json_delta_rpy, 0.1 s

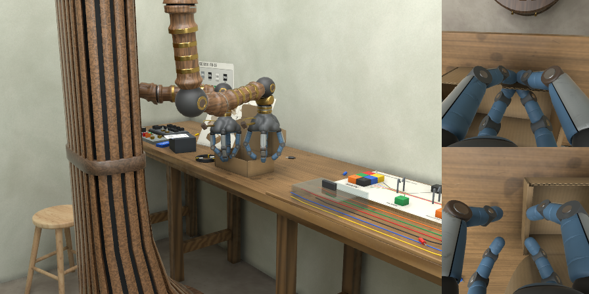R 523 -82 87, 0 1 -100, 63 77 1, 60, tips 0 -40 179, 39 -2 177, -1 39 177, -40 0 178. L 440 72 55, -5 -18 -98, -75 65 -8, 3, tips 0 14 177, 12 3 175, 0 -9 178, -10 1 178. Base. Camera -645 -1663 594, 51 83 -23, 85 -52 -1

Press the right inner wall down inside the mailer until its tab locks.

{"right": {"grip": 0.32, "index": {"index_x": 0.9, "index_y": 1.3, "index_z": 1.0}, "middle": {"middle_x": 0.4, "middle_y": 1.1, "middle_z": 0.5}}, "left": {"grip": 0.00}}
